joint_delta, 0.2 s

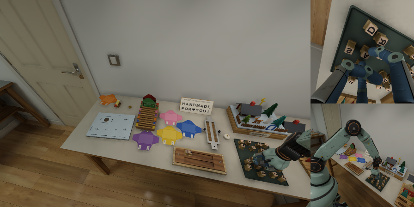R joints 36 37 106 8 32 -39, 375 -293 53, 0 0 -100, 100 -7 0, 33, tips 0 29 102, 19 12 147, -19 11 146. Torso joints 283. Base. Head 11 44. Camera 52 226 737, 70 14 -70, 19 -98 0

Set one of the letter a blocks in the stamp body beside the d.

R499512499503488497501t500500500i500500500m500500500 B500500500
